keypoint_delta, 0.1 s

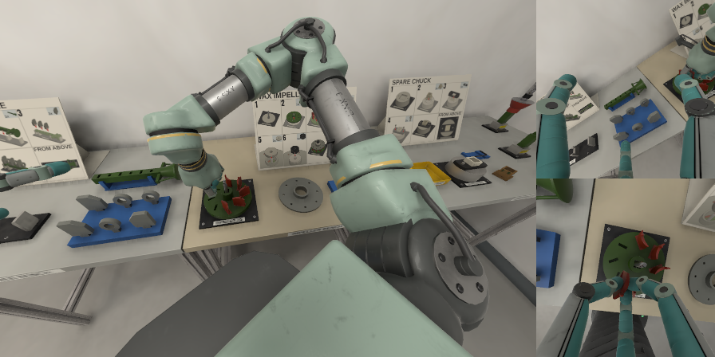R -160 382 345, -3 93 36, 98 9 -16, 4, tips 0 -12 147, 8 5 145, -7 4 145. L -375 169 180, -3 40 92, 100 0 4, 142, tips 0 82 147, 71 -41 147, -71 -41 147. Base. Head -40 46. Camera 518, 0 72 70, 100 0 0

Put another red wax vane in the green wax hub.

R491548494505501500496499505t500511494i498493497m503491496 L500500500499501500499500500
